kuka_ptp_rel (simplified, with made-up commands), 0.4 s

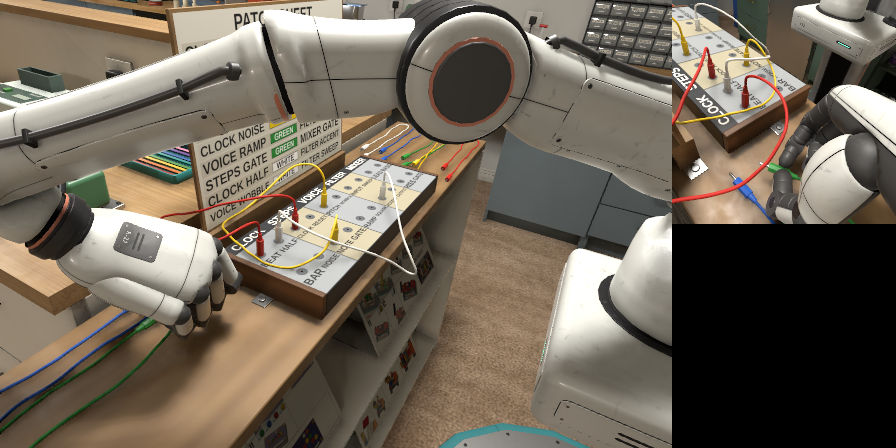R joints -36 67 42 -137 -145 74, 603 263 23, 20 -37 -91, -89 -46 -1, 0, tips 25 53 155, 26 78 157, 9 62 96, -14 59 86, -30 57 77. Torso joints 459. Base. Camera 234 579 421, 40 -76 -51, -87 -50 6

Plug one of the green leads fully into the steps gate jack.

PTP_REL {A1 -0.21, A2 -0.02, A3 -0.41, A4 0.94, A5 -1.05, A6 0.92}
GRIP(0.3)
SET_thumb({thumb_x -0.1, thumb_y 1.0, thumb_z -0.5})
